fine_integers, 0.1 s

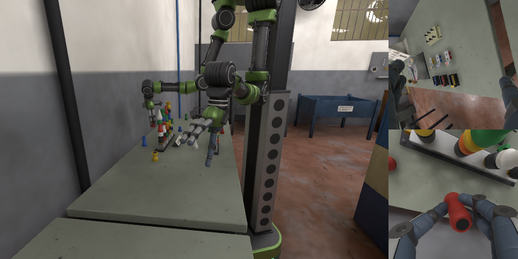R 531 -279 128, -9 17 -98, -9 98 18, 13, tips 0 -14 145, 12 15 147, -12 16 146. L 405 523 242, 52 49 -70, -51 -47 -72, 126, tips 0 75 145, 12 -74 147, -12 -74 147. Base. Camera 524 1011 462, -20 -93 -29, -98 21 0
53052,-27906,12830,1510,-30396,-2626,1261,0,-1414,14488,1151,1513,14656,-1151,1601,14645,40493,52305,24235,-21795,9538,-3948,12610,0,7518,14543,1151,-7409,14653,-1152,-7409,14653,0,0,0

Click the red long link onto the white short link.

52172,-26989,20679,2770,-30231,-2559,0,0,983,13290,1151,-418,13815,-1152,-393,13846,40515,52315,24222,-21795,9536,-3956,12610,0,7519,14543,1152,-7410,14652,-1151,-7410,14652,16,5,1
